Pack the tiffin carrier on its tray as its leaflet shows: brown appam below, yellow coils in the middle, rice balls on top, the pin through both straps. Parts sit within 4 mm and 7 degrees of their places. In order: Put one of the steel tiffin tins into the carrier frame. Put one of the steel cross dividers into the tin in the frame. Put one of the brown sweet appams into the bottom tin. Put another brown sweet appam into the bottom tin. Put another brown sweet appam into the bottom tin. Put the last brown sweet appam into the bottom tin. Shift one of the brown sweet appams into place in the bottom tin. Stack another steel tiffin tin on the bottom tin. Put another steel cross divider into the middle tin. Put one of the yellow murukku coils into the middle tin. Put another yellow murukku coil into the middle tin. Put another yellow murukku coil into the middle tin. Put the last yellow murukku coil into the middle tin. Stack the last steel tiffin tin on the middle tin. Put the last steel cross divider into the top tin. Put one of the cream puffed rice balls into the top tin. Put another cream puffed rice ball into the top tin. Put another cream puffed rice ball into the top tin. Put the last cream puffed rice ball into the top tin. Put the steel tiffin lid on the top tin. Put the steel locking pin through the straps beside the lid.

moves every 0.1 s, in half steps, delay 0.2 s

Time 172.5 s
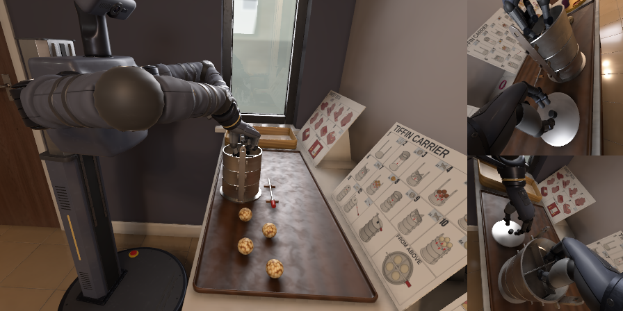C523 R508582432503600502576496565004t515533624i516561625m507544568r490541560l478539555e461521340 L509603473500600500439500579030t515475624i524431625m506431626r490460566l479461559e468529564

Rm499500502
Rm500500502r500500502l500500502
R500496500m500500502
R500470500m500500502l501500502
R500442498t500495500i500505500
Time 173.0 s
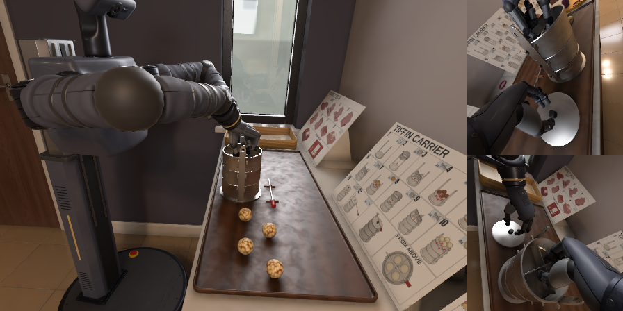C523 R508582432503600502576496565005t515532624i515562625m506544573r490540566l478539558e461521340 L509603473500600500439500579030t515475624i524431625m506431626r490460566l479461559e468529564

R500418490t500486500i500513500
R500408480t500486500i499513500
R502418455500498502500e464464470
R503442430
R506472411498498502500i500501500
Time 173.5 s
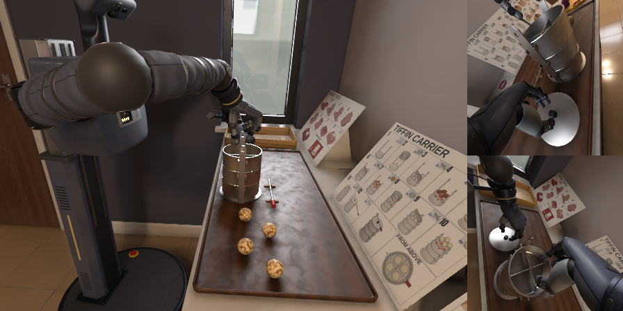C523 R509562427503600502575497566026t515519624i515575625m506544574r490540566l479539559e456512336 L509603474500600500439500579030t515475624i524431625m506431626r490460566l479461559e468529564

R504504404498498502500
R505534409498498502500
R503558422
R503576438498498502500e467538468
R501588453e477536478
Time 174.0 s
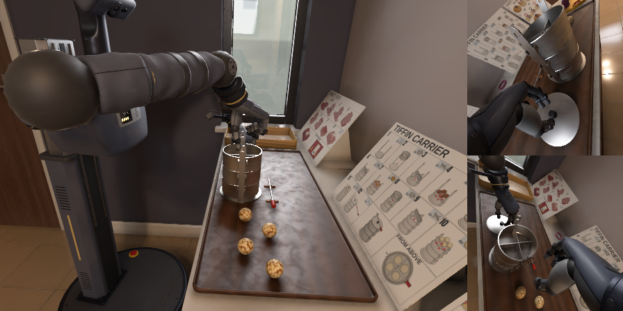C523 R510565404501600501574498567027t515517624i515576625m506544574r490540566l479539559e443519323 L509603473500600500439500579030t515475624i524431625m506431626r490460566l479461559e468529564

R502594469e490540488
R502598479e494542491
R501598485e502540498
R500590492
R499572496
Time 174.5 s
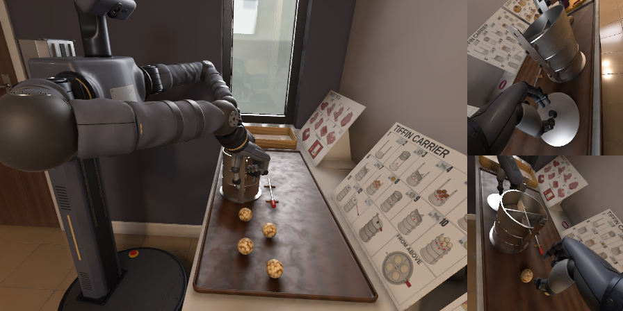C523 R510590395500600501574499567028t515517624i515576625m506544574r490540566l479539559e440529319 L509603473500600500439500579030t515475624i524431625m506431626r490460566l479461559e468529564

R500552498
R500526500
hold
hold
hold
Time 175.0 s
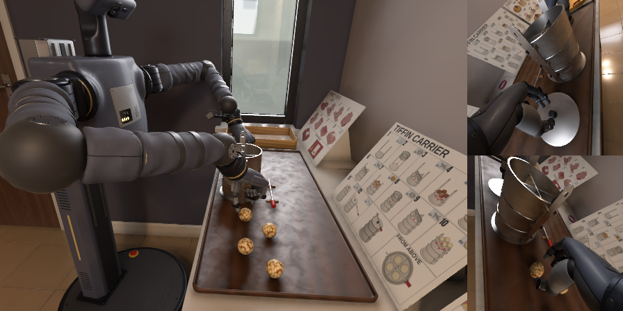C523 R510602395501600500574499567028t515517624i515576625m506544574r490540566l479539559e441535319 L509603473500600500439500579030t515475624i524431625m506431626r490460566l479461559e468529564

hold
R500514500
R500530500
R500534500
R502528500
R502516500
